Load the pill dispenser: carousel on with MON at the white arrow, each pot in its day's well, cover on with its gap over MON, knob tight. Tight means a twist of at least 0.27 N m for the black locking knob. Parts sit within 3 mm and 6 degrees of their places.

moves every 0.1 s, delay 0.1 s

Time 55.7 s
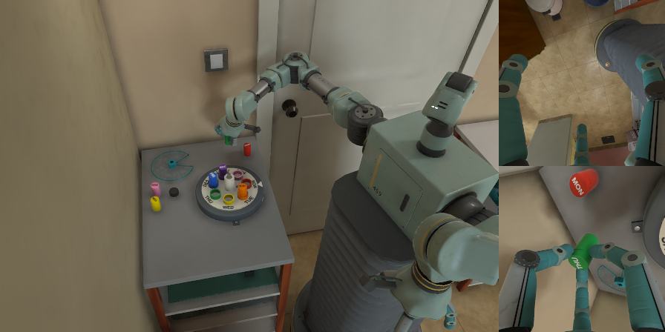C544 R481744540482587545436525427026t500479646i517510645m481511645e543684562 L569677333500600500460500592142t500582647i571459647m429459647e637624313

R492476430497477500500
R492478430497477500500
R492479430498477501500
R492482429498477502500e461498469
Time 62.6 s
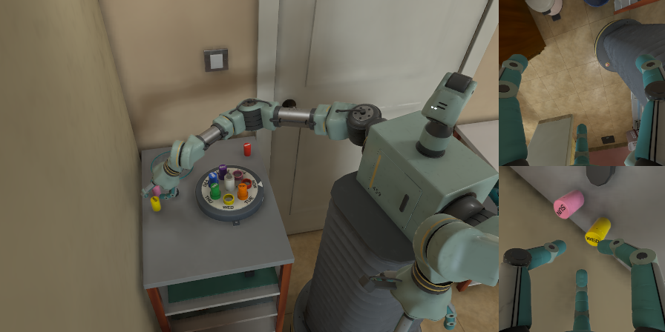C544 R420753478447584513520527406048t500468647i528516646m472516646e504701518 L569677333500600500460500592142t500582647i571459647m429459647e637624313

R502529500t500504500i497498500m503499500
R502530500t500503499i496498499m504498499
R501525500t500503500i498499500m502499500
R501516500t500504499i496498499m504498499
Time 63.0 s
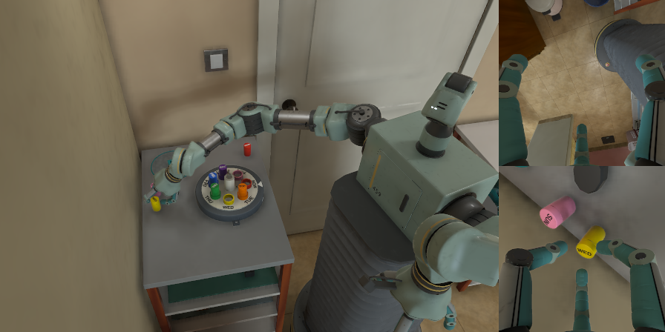C544 R420761478447584513520527406043t500471646i526515646m474515646e504705517 L569677333500600500460500592142t500582647i571459647m429459647e637624313

Rt500508498i490494497m510494497
Rt500502500i497498500m503498500
Rt500501501i500500501m500500501
Rt500499501i501501501m500500501
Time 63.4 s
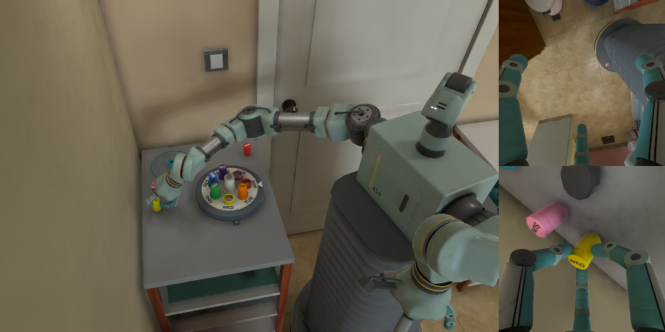C544 R420766478447584513520527406031t500476645i519511645m480512645e504707516 L569677333500600500460500592142t500582647i571459647m429459647e637624313

Rt500506498i493496497m507496497
Rt500511496i486492494m514492494
Rt500512495i485492493m515491493
Ri487493494m513492494
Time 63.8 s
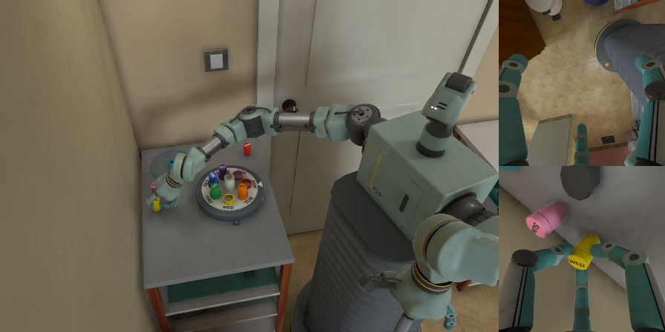C544 R420766478447584513520527406028t500477645i518510645m481511645e504707516 L569677333500600500460500592142t500582647i571459647m429459647e637624313

hold
Ri489494495
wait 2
R502491501
R504482501
R512468501499503499500e499483508
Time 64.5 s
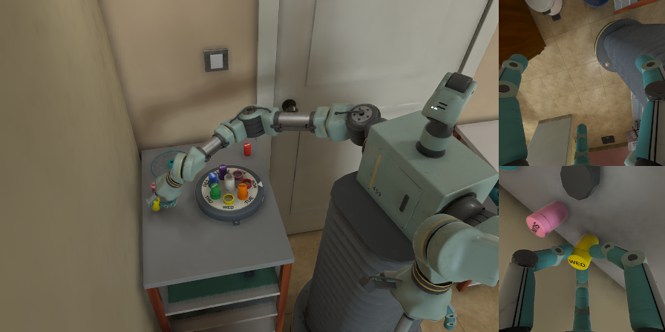C544 R420766478447584513520527406026t500478645i517510645m482511645e504707516 L569677333500600500460500592142t500582647i571459647m429459647e637624313

R523459500498507498500m512491494
R538455500498510498500
R551458501498513497500
R562464501498514497500
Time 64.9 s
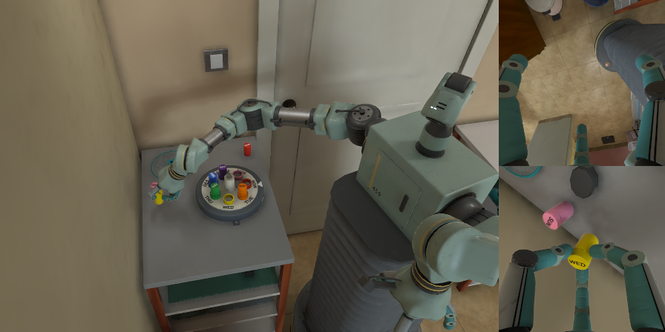C544 R425755478449585515515526404026t500478645i517510645m482511645e505701520 L569677333500600500460500592142t500582647i571459647m429459647e637624313

R567470501498515497500
R570475501498515498500m511490494
R571478501498516498500
R572479501499516498500
